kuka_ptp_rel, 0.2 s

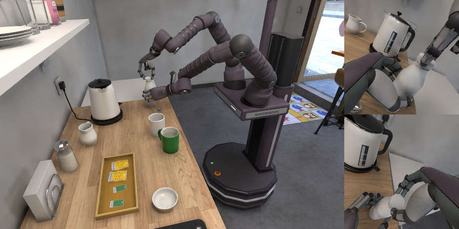R joints -38 41 -11 81 -51 61 86, 695 -26 188, -1 0 -100, 82 -57 -1, 32, tips 16 16 140, 24 63 141, 6 63 140, -9 33 64, -22 33 58. L joints 14 40 34 112 5 -28 27, 687 -20 93, 31 -85 -42, -94 -34 -1, 50, tips 16 -12 139, 21 -77 140, 4 -78 140, -12 -73 135, -28 -77 121. Torso joints 526. Camera 776 1149 611, -16 -85 -51, -98 20 -3

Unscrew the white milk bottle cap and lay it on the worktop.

R: PTP_REL {A1 6.92, A2 -3.68, A3 6.48, A4 2.87, A5 2.61, A6 -10.00, A7 -21.46}
R: GRIP(17.2)
R: SET_ring({ring_x 0.0, ring_y 0.5, ring_z -1.8})
R: SET_little({little_x 0.0, little_y 0.6, little_z -1.9})
L: GRIP(35.7)
